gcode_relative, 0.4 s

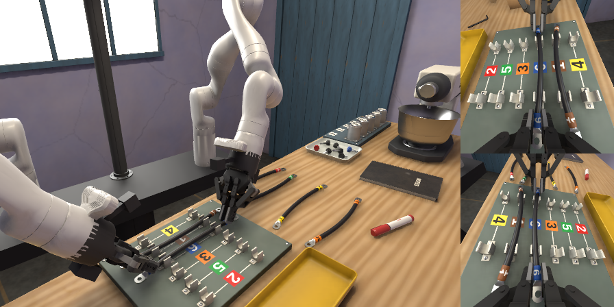R 618 -188 51, 4 64 -76, 98 13 16, 11. L 590 35 52, 19 -53 -83, -98 -13 -14, 11. Camera 1055 -333 469, -71 57 -41, 63 78 0

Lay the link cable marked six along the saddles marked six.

T1 G91 G1 X0.0 Y0.5 Z-1.4 A0.2 B-0.1 C-0.2 S25.9
T2 G91 G1 X-0.1 Y0.3 Z-0.8 A0.0 B0.0 C0.0 S25.8
